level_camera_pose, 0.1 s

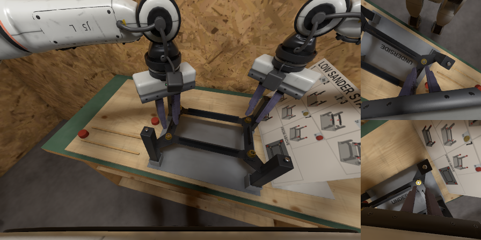R 240 313 285, 0 100 0, 64 0 -76, 27. L -33 311 254, 0 100 0, -91 0 -42, 27. Base. Head 0 50. Camera 505, 0 77 64, 100 0 0
R560578321500600500564500424027 L492578314500600500409500458027 B500500500 E500500

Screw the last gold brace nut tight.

R559577319500600500590500456027 L493577317500600500434500425027
